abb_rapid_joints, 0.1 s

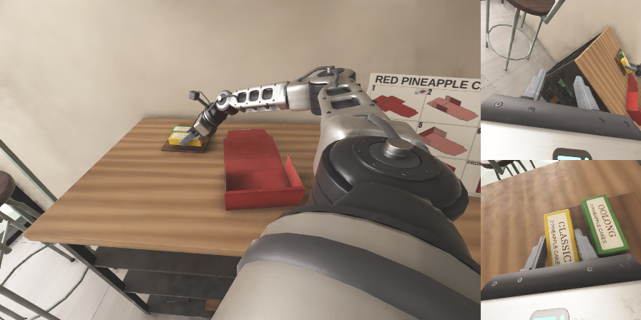R joints 88 76 -106 79 -49 31 -50, 557 -446 906, 68 34 -65, 45 -89 0, 48. L joints 37 55 -21 102 -94 63 7, 538 244 997, 56 -60 -57, -43 -80 41, 50. Torso joints 382. Base. Head -57 39. Camera 87 -72 1266, 42 -65 -63, -84 -54 0
T_ROB_R: MoveAbsJ [88.1,76.4,-105.9,78.8,-49.1,30.9,-50.2], vmax, fine, tool0;
T_ROB_R: g_MoveTo 47.7;
T_ROB_L: MoveAbsJ [36.9,54.9,-21.3,102.2,-94.2,62.8,7.3], vmax, fine, tool0;
T_ROB_L: g_MoveTo 50.0;
Set_torso [381.7];
Set_base [0.0,0.0,0.0];
Set_head [-57.3,39.1];

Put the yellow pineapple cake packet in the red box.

T_ROB_R: MoveAbsJ [93.2,82.0,-105.4,85.8,-55.6,35.3,-44.6], vmax, fine, tool0;
T_ROB_R: g_MoveTo 39.7;
T_ROB_L: MoveAbsJ [36.8,55.0,-21.2,102.4,-94.2,62.8,7.4], vmax, fine, tool0;
Set_base [-0.1,0.0,0.0];
Set_head [-57.2,39.1];
